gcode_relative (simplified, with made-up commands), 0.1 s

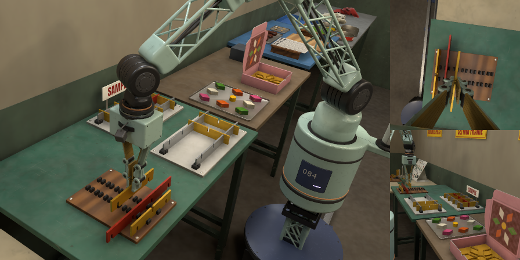R 789 -407 921, 0 0 -100, -1 -100 0, 5. Base. Camera 1462 109 1635, -76 -39 -52, -51 85 12

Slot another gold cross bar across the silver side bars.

G91 G1 X-15.7 Y-0.6 Z9.1 A0.1 B0.0 C-3.3 S0.0
